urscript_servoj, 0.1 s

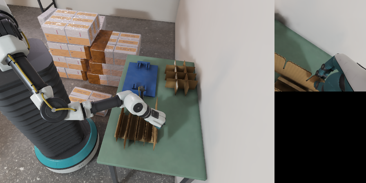R joints 2 53 77 31 -49 45, 436 -641 136, 11 4 -99, 72 -70 6, 0, tips 15 38 124, 24 51 126, 6 52 125, -10 41 58, -21 41 52. Torso joints 453. Base. Camera 67 -929 917, 40 51 -76, 81 -58 4
servoj([0.0368, 0.9326, 1.3446, 0.5410, -0.8580, 0.7852])
rq_move(255)
set_thumb([0.015, 0.038, 0.124])
set_index([0.024, 0.051, 0.126])
set_middle([0.006, 0.052, 0.125])
set_ring([-0.010, 0.041, 0.058])
set_little([-0.021, 0.041, 0.052])
set_torso([0.453])
set_base([0.000, 0.000, 0.0000])

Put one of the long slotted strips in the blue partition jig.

servoj([0.0379, 0.9321, 1.3429, 0.5425, -0.8577, 0.7826])
set_thumb([0.016, 0.050, 0.120])
set_index([0.022, 0.045, 0.123])
set_middle([0.005, 0.046, 0.123])
set_ring([-0.010, 0.041, 0.057])
set_little([-0.021, 0.042, 0.051])
set_base([0.000, 0.000, -0.0002])
